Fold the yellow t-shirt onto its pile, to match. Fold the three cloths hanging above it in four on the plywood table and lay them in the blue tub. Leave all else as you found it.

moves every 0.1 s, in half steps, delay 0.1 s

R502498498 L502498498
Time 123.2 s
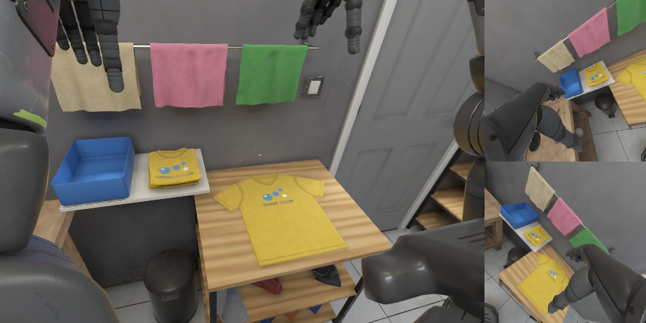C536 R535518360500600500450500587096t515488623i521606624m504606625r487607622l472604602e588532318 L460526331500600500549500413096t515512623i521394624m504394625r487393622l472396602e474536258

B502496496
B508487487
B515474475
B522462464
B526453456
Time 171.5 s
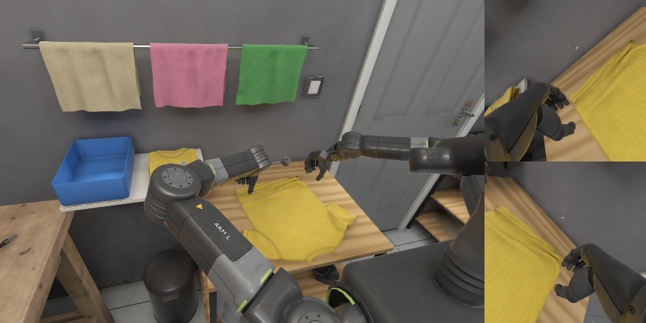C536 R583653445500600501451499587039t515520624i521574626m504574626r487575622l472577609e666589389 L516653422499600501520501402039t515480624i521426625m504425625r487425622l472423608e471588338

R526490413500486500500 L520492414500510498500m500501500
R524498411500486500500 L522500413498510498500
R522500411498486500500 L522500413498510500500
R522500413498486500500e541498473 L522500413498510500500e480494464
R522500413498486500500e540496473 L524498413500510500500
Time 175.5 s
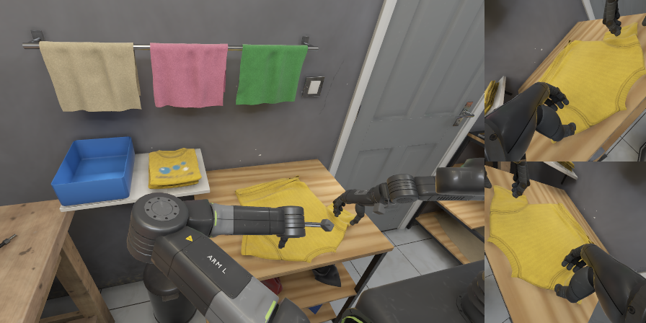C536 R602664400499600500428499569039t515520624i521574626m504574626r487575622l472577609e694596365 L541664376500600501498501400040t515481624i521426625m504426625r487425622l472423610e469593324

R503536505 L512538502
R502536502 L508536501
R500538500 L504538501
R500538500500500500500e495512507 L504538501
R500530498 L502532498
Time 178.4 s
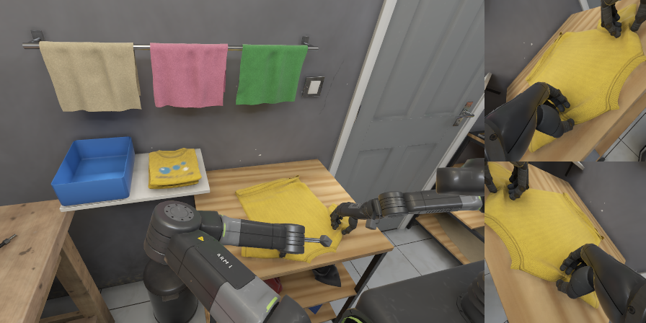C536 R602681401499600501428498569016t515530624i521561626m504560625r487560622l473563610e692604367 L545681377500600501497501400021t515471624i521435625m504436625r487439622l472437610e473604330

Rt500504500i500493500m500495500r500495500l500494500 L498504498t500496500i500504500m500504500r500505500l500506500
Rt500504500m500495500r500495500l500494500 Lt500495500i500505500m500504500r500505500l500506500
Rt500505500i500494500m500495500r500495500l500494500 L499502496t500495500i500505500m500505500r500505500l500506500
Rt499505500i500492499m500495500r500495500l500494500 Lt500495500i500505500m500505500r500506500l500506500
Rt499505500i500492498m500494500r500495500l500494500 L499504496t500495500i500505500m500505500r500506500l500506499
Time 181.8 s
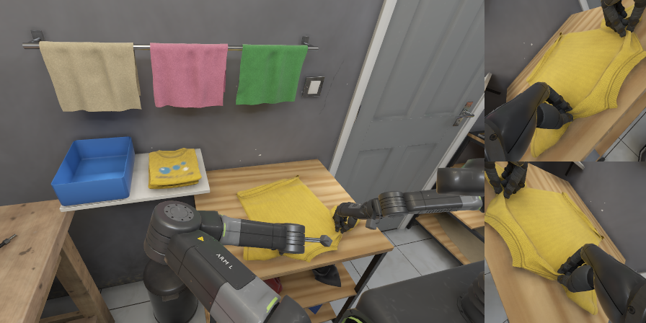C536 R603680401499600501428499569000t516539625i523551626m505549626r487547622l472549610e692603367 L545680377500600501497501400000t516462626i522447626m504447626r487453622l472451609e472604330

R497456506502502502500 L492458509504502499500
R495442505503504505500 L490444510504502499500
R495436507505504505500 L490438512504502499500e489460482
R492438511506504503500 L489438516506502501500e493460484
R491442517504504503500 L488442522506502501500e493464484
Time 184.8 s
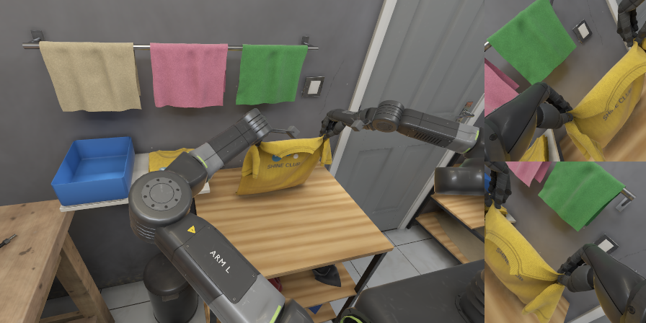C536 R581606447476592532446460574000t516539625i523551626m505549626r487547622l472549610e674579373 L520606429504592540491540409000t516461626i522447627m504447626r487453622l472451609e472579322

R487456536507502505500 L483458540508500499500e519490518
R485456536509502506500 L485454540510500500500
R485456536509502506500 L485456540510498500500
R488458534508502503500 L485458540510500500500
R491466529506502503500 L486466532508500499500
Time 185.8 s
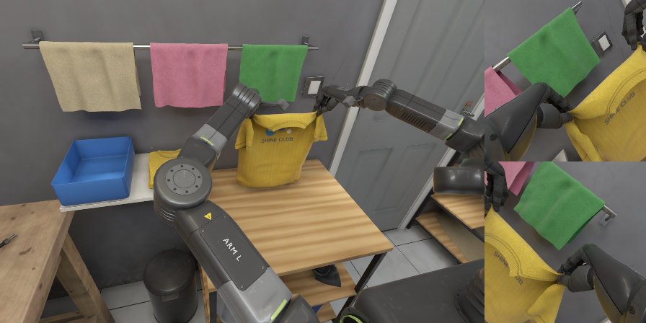C536 R576591462472587541451450572000t516539625i523551626m505549626r487547622l472549610e662577377 L514591446505587549492550414000t516461626i522447627m504447627r487453622l472451609e479578329

hold
hold
L500498498
hold
hold
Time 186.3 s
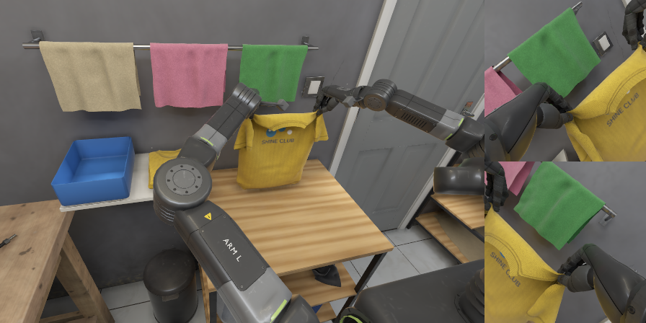C536 R576591462472587541451450572000t516539625i523551626m505549626r487547622l472549610e662577376 L514591446505587549492550414000t516461626i522447627m504447627r487453622l472451609e479578329

hold
hold
hold
hold
hold
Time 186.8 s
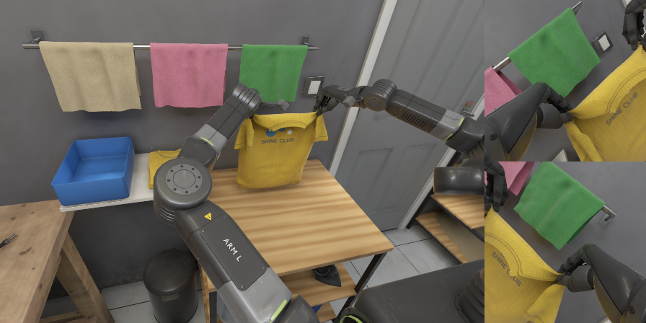C536 R576591462472587541451450572000t516539625i523551626m505549626r487547622l472549610e662577376 L514591446505587549492550414000t516461626i522447627m504447627r487453622l472451609e479578329

hold
hold
hold
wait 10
R500492498500498500500 L500492498500502500500
R500484498500494500500 L498486498500506500500
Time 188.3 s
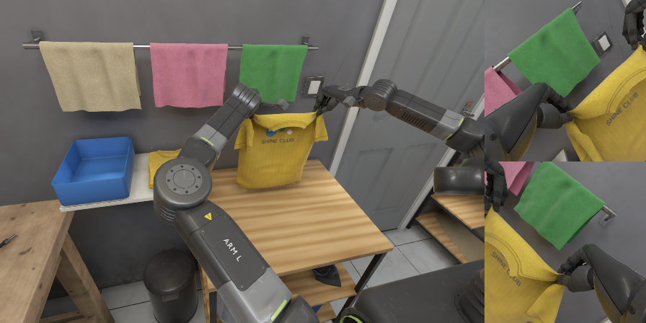C536 R576591462472587541451450571000t516539625i523551626m505549626r487547622l472549610e662577376 L514591446505587549492550414000t516461626i522447627m504447627r487453622l472451609e479578329

R502478498500488500500 L498478498500510500500
R502474500500486500500e491500503 L498472500500514500500
R502472500500486500500 L500470500500516500500
R500468498502484500500 L498472498502516500500
R500472498500484500500 L498474498502516500500
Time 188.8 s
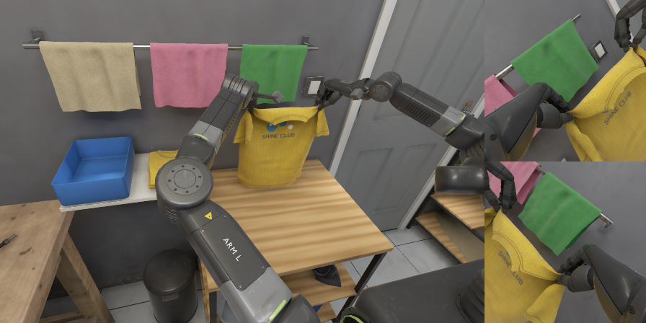C536 R576585462467587537442450565000t516539625i523551626m505549626r487547622l472549610e660578377 L514585446511587548481550415000t516461626i522447627m504447627r487453622l472451609e480579331

R500472500500484500500 L498470500500516500500
R500476498500488500500 L500474498500512500500
R502482498500492500500 L500482498500508500500
R503490496500494500500 L501490496502506500500
hold
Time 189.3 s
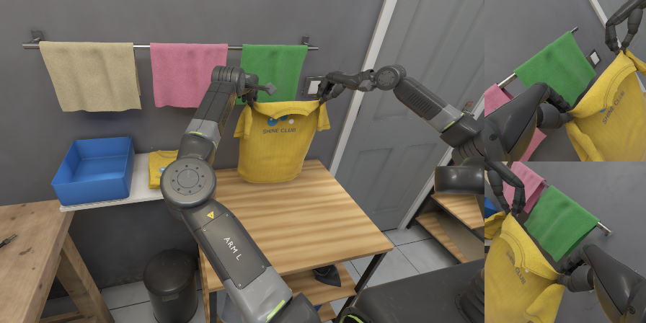C536 R575580462463587533436451559000t516539625i523551626m505549626r487547622l472549610e657579378 L513580446516587547472550418000t516461626i522446627m504447627r487453622l472451609e482580333

hold
hold
hold
hold
L501496496
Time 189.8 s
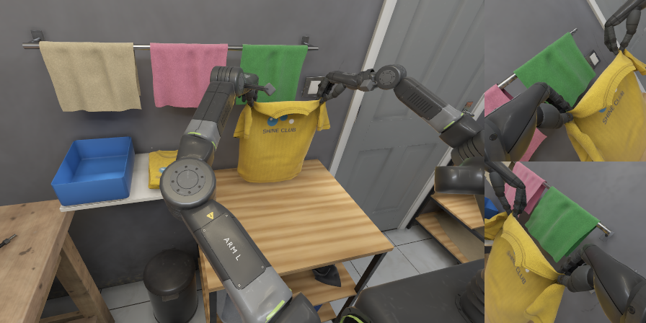C536 R576580462463587533436451558000t516539625i523552626m505549626r487547622l472549610e657579378 L513580446516587548472550418000t516461626i522446627m504447627r487453622l472451609e482580333

hold
L503496496
L503496496
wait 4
R501506496500508500500 L501508496498494500500
R501516496500514500500 L501520494498486500500e494486489
R501528492500522498500e516486491 L503532492498478502500e491484484
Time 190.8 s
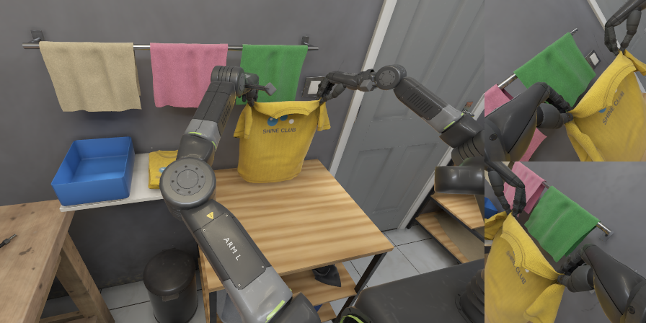C536 R576581462464587534437451560000t516539625i523552626m505549626r487547622l472549610e658579378 L514581446516587547474550417000t516461626i522446627m504447627r487453622l472451609e482580333

R500538488498526498500e516480489 L504542491496476501500e493486484
R503540484498520498500e514482490 L504546487496480501500
R503544482496514497500e513496494 L505546485496486501500
R506542479495508495500e513504498 L506544481494492501500
R507540475493504495500e515504497 L507542475492496501500
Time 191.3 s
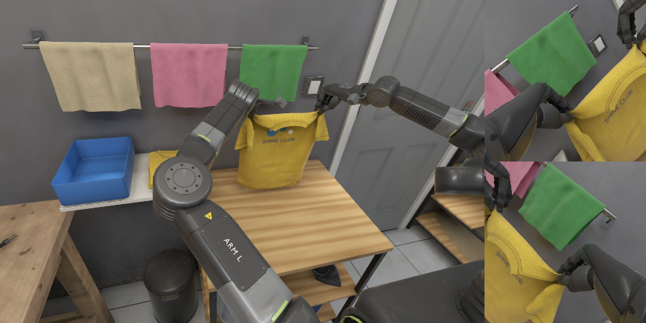C536 R576592459472588538448453571000t516539625i523552626m505549626r487547622l472549610e663576375 L514593443506589546489546412000t516461626i522447627m504447627r487453622l472451609e479576328

R508538469493504495500e517502495 L508538469491496503500
R508534465493502495500e517502495 L508534465491498503500
R509532463493502495500e518500493 L509532461492498501500
R509532463493502495500 L511532461490498500500
R509532461493502495500 L511530461490498500500
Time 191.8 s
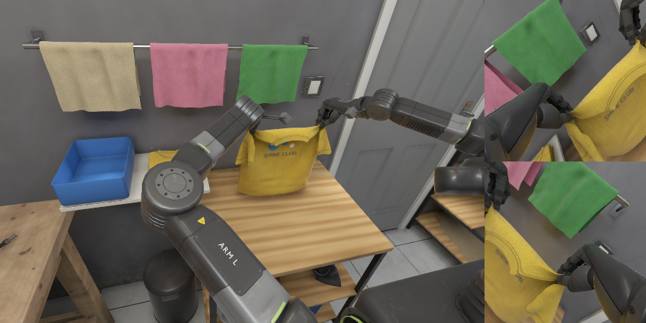C536 R578602451478592533448460576000t516539625i523552626m505549626r487547622l472549610e668576374 L516603435504592539491540409000t516461626i522447627m504447627r487453622l472451609e475577324

R509528461493500495500 L511530461492500501500
R509530461493500495500 L509530461492500501500
R509530461493500495500 L509530461491500503500
R509534463493500495500 L511532461491500503500
R510534465492500497500 L511534463490500500500e492502490
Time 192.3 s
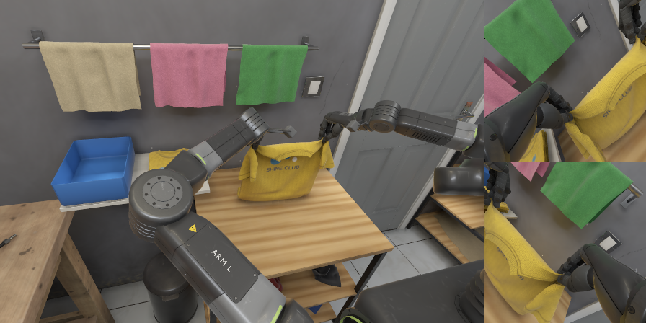C536 R581611441482595527447467578000t516539625i523552626m505549626r487547622l472549610e673577372 L519612425503595532491532406000t516461626i522447627m504447627r487453622l472451609e471578320

R510536465492500497500 L510534465490500500500e493502493
R509534463493500495500 L510532465492500501500e494500491
R509534463493498495500 L509536463492502501500
R508532465493498495500 L509534463492502501500
R508534465493498495500e509500496 L509534463492502501500
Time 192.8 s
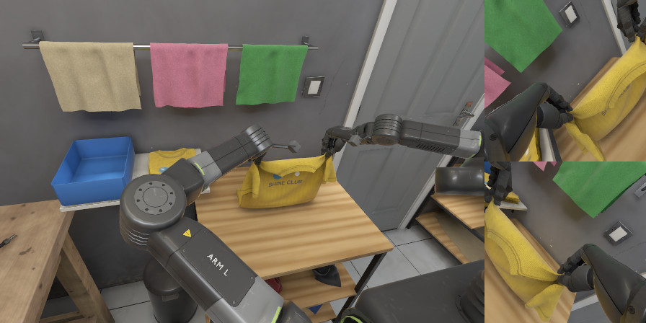C536 R583620433485596522445474580000t516539625i523552626m505549626r487547622l472549610e676578371 L521620417503597526490526404000t516461626i522447627m504447627r487453622l472451609e469579318

R509536463493500495500 L511534463492500501500
R509532463493500495500 L510534465491502503500
R508534465493498495500 L510534465491502503500
R508534465494498497500 L508534465492502501500
R509534463494498497500 L509532463492502501500
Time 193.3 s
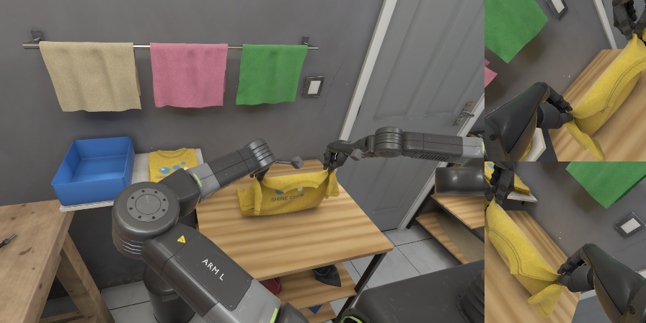C536 R585630423490598515443482580000t516539625i523552626m505549626r487547622l472549610e680580370 L524631407502598518489518402000t516461626i522447627m504447627r487453622l472451609e467582315

R511534463493498495500 L511532463492502501500
R509534463493498495500 L511534463492502501500e497502495
R508534465493498495500 L509534463492500501500
R508532465493498495500e504502499 L508532465492500501500
R508532465493498495500 L510534465491502503500
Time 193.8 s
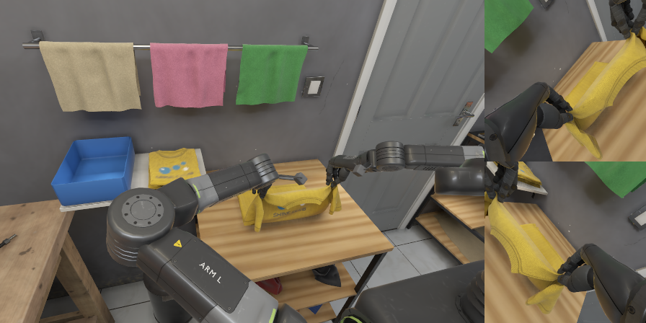C536 R588640414493599509442489580000t516539625i523552626m505549626r487547622l472549610e682583370 L526640398502599511488511401000t516461626i522447627m504447627r487453622l472451609e465583314

R509534463493500495500 L511534463491502503500
R511536463493500495500 L511534463492502501500
R511534463493498495500 L509532463490502500500
R508532465491498494500 L509532463489502502500
R508532465491498492500 L511532463489502502500
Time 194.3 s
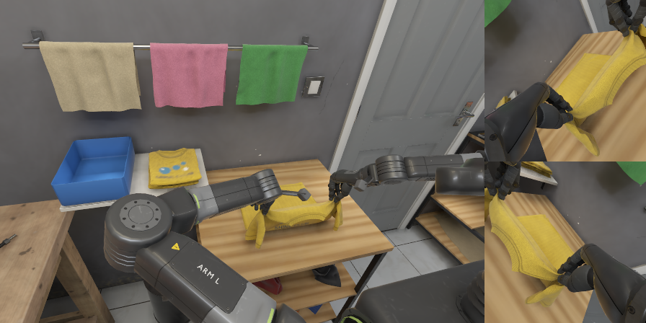C536 R590649405498600503440496580000t516539625i523552626m505549626r487547622l472549610e682585370 L529649388501600503486503401000t516461626i522447627m504447627r487453622l472451609e464586314

R509534463491498492500 L511534463489500502500
R507534463493498495500e495502503 L510534465489500502500
R509532463493498495500e495504503 L510532465492502501500
R509532463495498495500e497508504 L509532463492502501500
R509532463494498497500 L509532461494502501500
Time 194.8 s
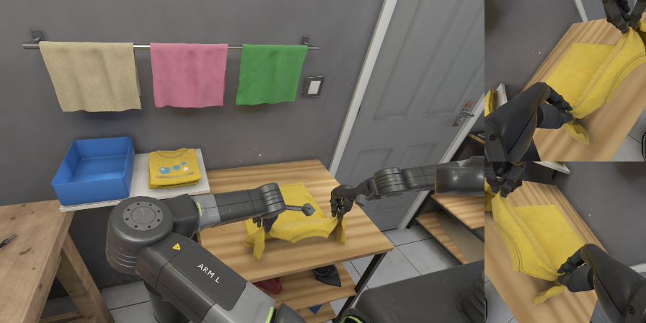C536 R592658395504600496439506579000t516539625i523552626m505549626r487547622l472549610e682587371 L531659379499600494485494401000t516461626i522447627m504447627r487453622l472451609e464589315

R509534463496498497500 L509534463496502501500e498510502
R511532463498498498500 L511532463
R511534463 L511532463498504500500
R511534461500496500500 L511532461
R509532463 L509530463500504500500
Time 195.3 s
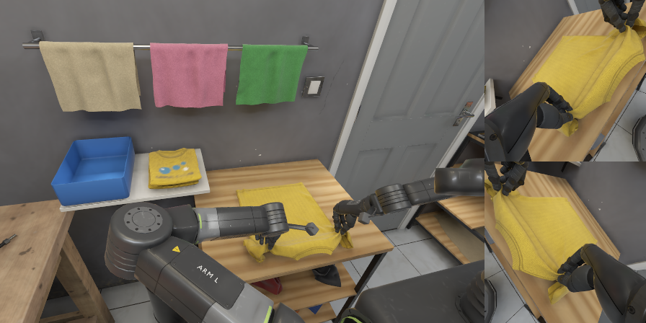C536 R595667386505600494438508578000t516539625i523552626m505549626r487547622l472549610e683592372 L534668369499600491483491402000t516461626i522447627m504447627r487453622l472451609e463593315

R508526469500496500500 L508526469500504500500m500511494
R506518477 L506518477500504500500
R504508487500498500500 L502508486
L501502494
hold
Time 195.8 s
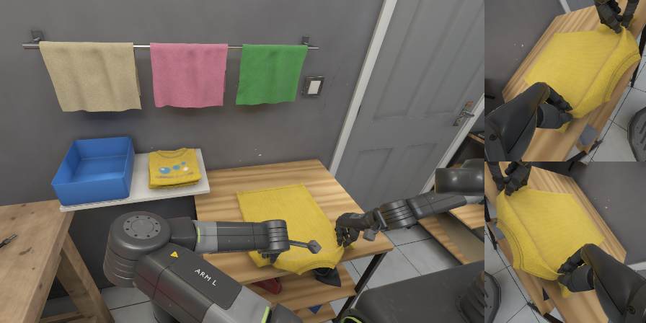C536 R596673380505600494436508576000t516539625i523552626m505549626r487547622l472549610e684595372 L535673364499600491480491402000t516461626i522447627m503447626r487453622l472451609e462596314

hold
hold
hold
L500498500
hold
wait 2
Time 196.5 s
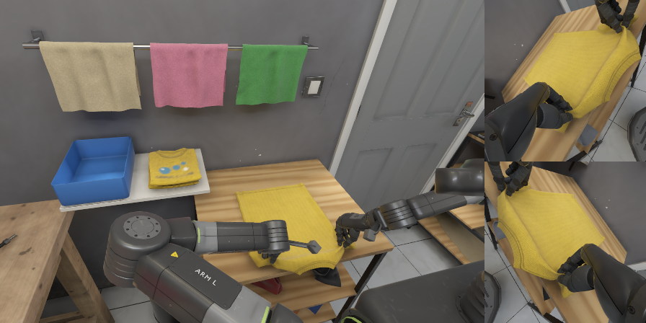C536 R596673380505600494436508576000t516539625i523552626m505549626r487547622l472549610e684595372 L535673364499600491480491402000t516461626i522447627m503447626r487453622l472451609e462596314

R500502498 L498502498502500500500
R500506500502500502500 L498506500504500501500
R500510500506500503500 L498512500506500499500
R502514500507500505500 L500514500506500499500
R502516500507500505500 L500516498509500497500
R502516500505500505500e504514499 L500516498509500497500
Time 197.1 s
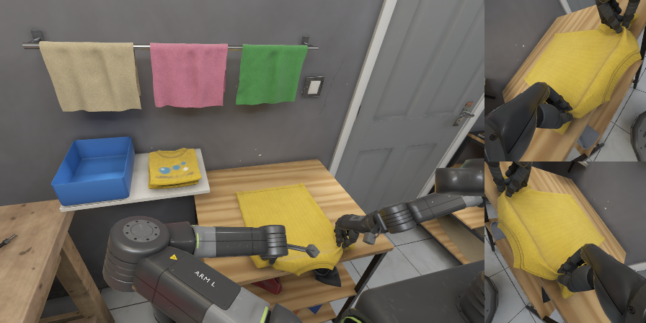C536 R596675380503600497436505576000t516539625i523552626m505549626r487547622l472549610e685598372 L535676364499600495480494402000t516461626i522447627m503447626r487453622l472451609e461599314

R500512500505500505500 L500512500506500499500
R500508500 L500508500504500499500
L500504500
L500502498502500500500
R500500498
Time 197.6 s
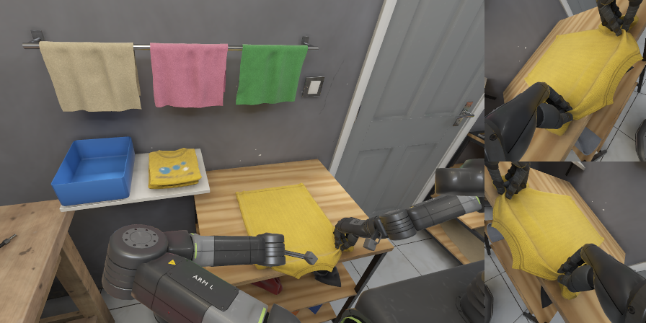C536 R596678381500600500436500577000t516539625i523552626m505549626r487547622l472549610e685601372 L535679365501600499480499402000t516461626i522447627m503447626r487453622l472451609e461603313

L500498498
Rt503531485i496481491 Lt503466484m502510495e502490502
Rt502521490i497489495m499498497r499506501l499505501 Lt502476489i498512495m501503496r500494501l499494501
Rt500500498i499506500m499512500r499516501l498514501 Lt500499497i499493500m501490500r499485501l498485502
Rt499483500i499518500m499525502r500524501l500525500 Lt499519499i499483499m500482499r499478500l499479501
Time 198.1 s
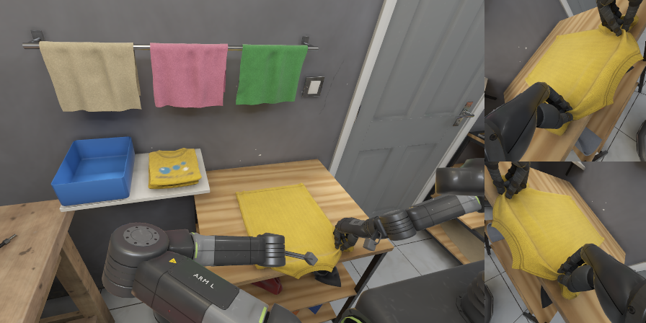C536 R596679381500600500436500577000t516540624i522553626m504551625r487550622l471552610e685601372 L535679365500600500480500402000t516460625i523446627m504446626r487450622l471448609e461602313

Rt500478501i500522499m500520500r501521499 L498498498t499523500i499480499r500479499l501480500
Rt499480501i499519499m500512499l502511499 Lt499521500i499484498m500487499r501487499
Rt500491500i499508499m500505499r501506499l501505499 Lt500508500i499493499r501492500l502492499
Rt500498500i500501500m500502500l501503499 Lm500497500
Lt500499500r500498500
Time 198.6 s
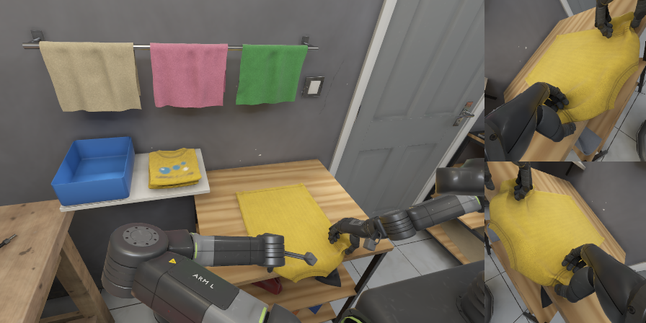C536 R596679381500600500436500577041t515519625i521575625m504574625r488574622l472575610e685601372 L535679365500600500480500402041t515482624i521425625m504426625r487426622l472424610e461602313

hold
hold
R503498496
L501498496
hold
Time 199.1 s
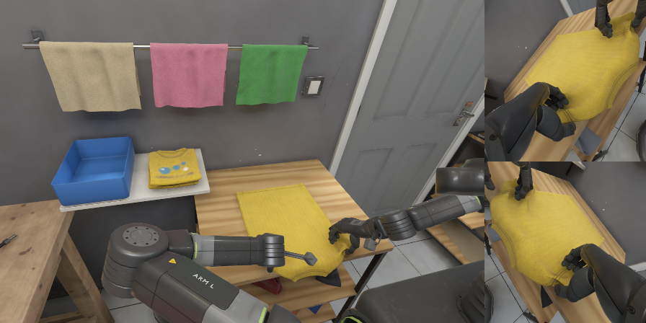C536 R596679381500600500436500577040t515519625i521574625m504574625r488575622l473577609e686601372 L535679364500600500480500402040t515481624i521425625m504426625r487425622l473423609e461602313

R501498496 L501498496
hold
R503496496 L501498496
hold
hold
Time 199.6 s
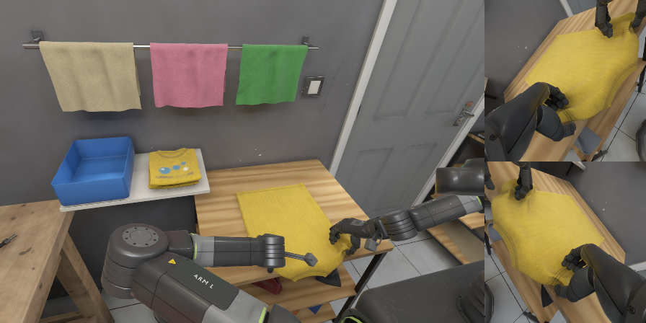C536 R597678380500600500436500577040t515519625i521574625m504574625r488575622l473577609e686601371 L535679364500600500480500402040t515481624i521425625m504426625r487425622l473423609e461602313

L498498498
R500498498 L499496496
R501498496
L500498498
hold
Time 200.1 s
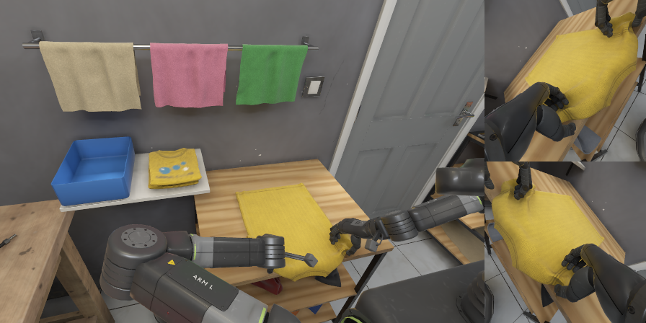C536 R597678380500600500436500577040t515519625i521574625m504574625r488575622l473577609e686601371 L534679364500600500480500402040t515481624i521425625m504426625r487425622l473423609e460602312

hold
R506490501 L496490497
R512478502 L491478496498500500500
R515466505498500498500 L484466497496500501500
R517458507496500497500 L482456497496500501500
R513452506496500497500 L486452501496500501500
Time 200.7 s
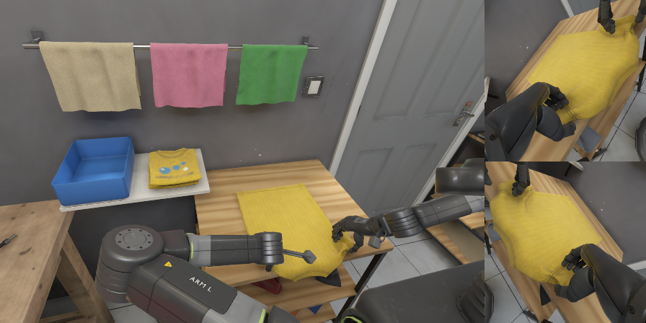C536 R599675381500600500436501577040t515519625i521574625m504574625r488575622l473577609e689599369 L533675363500600498480498402040t515481624i521425625m504426625r487425622l473423609e459599310

R505448507496500497500e506460489 L491450504496500501500
R501448508497502495500e495458493 L494450509496498501500e503478494
R498450512497504495500e493462495 L496450511496496501500e504464499
R496452513496506497500e492468497 L496452513496494501500e512458502
R495448517496508499500 L497448518496492501500e508460501
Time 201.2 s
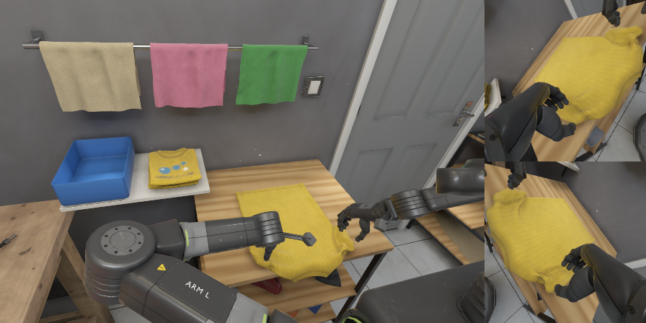C536 R600661384504600496437506578040t515519625i521574625m504574625r488575622l473577609e690588366 L530662365499600494482494402040t515481624i521425625m504426625r487425622l473423609e460589306

R497452518496508497500 L497452518496492501500
R494454519498508498500 L494454519498490500500
R495462517498508498500 L495462517498492500500
R496472511 L496472513498494500500
R499484506500504500500 L499484506
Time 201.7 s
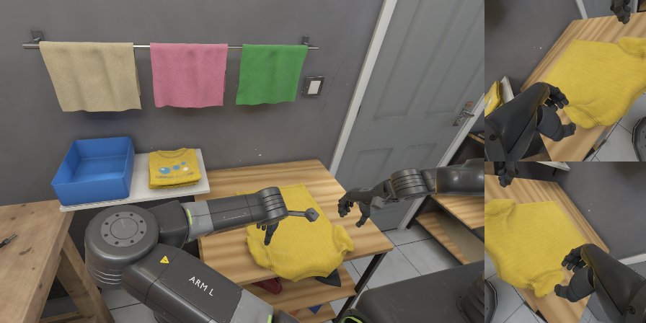C536 R599650388505600493443509582040t515519625i521574625m504574625r488575622l473577609e688582366 L529651370500600491489491401040t515481624i521425625m504426625r487425622l473423609e461584307

hold
hold
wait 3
R500500498
hold
hold
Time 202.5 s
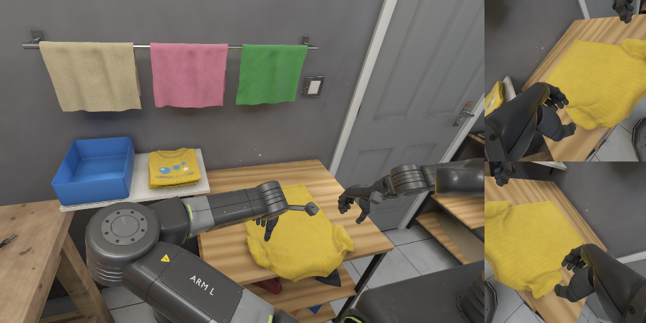C536 R599649389505600493444508583040t515519625i521574625m504574625r488575622l473577609e688582366 L528650371500600491490491401040t515481624i521425625m504426625r487425622l473423609e462583307

hold
R496498511502502500500t500503500i500499500m500499500r500498500l500498500 L498498512502498500500r500502500l500503500
R493500525502504500500t500508499i500497500m500498500 L493500525502496500500t501494499i500502500m500501500
R488502543502506502500t500503500i500499500m500499500l500498500 L488502543504494501500t500498500i500501500m500502500r500502500l500501500
R486502556504508503500i500499500m500499500 L484504556504492501500t500497500m500501500l500501500e512500525
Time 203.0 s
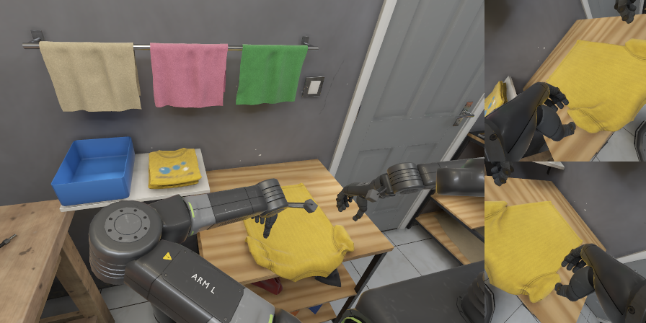C536 R597650394504600494446507584033t515524624i521572625m504573625r488573622l473575609e686582367 L527650376500600492493492401036t515477624i521426625m504427625r487427622l473425609e462584309

R483504562506508503500t500498500m500499500 L483506560504490499500t500490499i500505500m500503500e515498527
R483508560506508503500i500499500 L483506560506490499500t500501500i500499500m500500501
R485508558506510503500t500499500e470500517 L481508560506492501500t500495499i500503500m500502500
R483508558504510503500 L483510560506492501500t500506501i500499500m500499500
R483510560504508503500 L483512558506492501500
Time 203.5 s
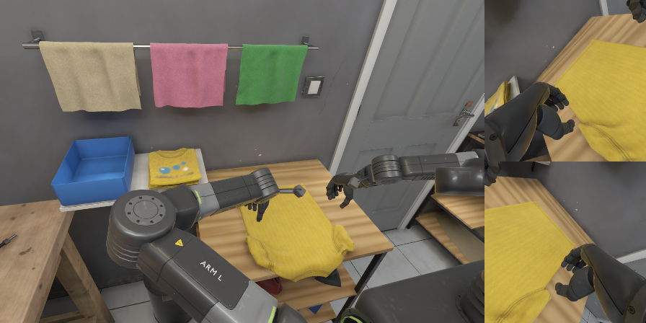C536 R593652409502600497452503588035t515522624i521572625m504572625r488573622l473575609e680583371 L523652391500600496500496400030t515474623i521428625m504429625r487427622l473426609e465584315

R483514560504508501500 L483514558504490499500m500499500
R485516558506510501500 L483514560504490501500
R483516558504510503500 L483516558504490501500
R485516558504508503500e464512518 L483516558504492501500e523508533
R483516558504508501500 L483516558504492501500
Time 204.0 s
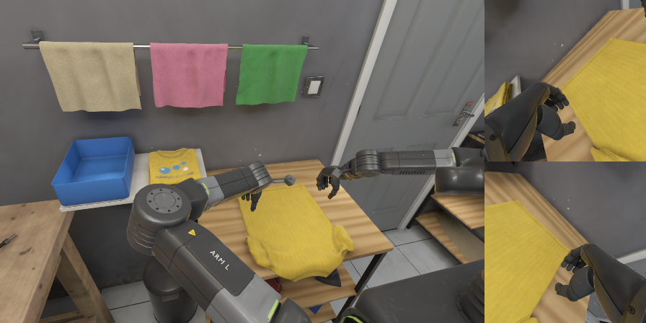C536 R588657427500600499460500592035t515522625i521572625m504572625r488573622l473575609e670587377 L518657409500600499509499400035t515478624i521428625m504428625r487427622l473426609e471588325

R483516558502510500500 L483518558502490500500
R483520558502510500500 L484520556502490500500
R485520558502510500500 L484520556502490500500
R486522556502510500500 L484522556502490500500
R484524554502510500500e451522513 L486524556502490500500e534522537
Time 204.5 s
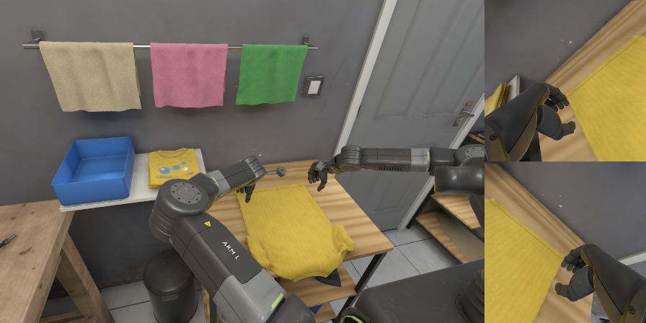C536 R584662441500600500467500595035t515522625i521572625m504572625r488573622l473575609e661591381 L514662422500600499517499401035t515478624i521428625m504428625r487427622l473426609e476592332

R484526552502510500500e449524513 L486528554502492500500e538524537
R487530550502508500500e449532513 L487532550502492500500
R488536547502508500500e452536510 L488538547502492500500
R489546539e456540506 L489546537502494500500
R493550529e462542505 L493548527
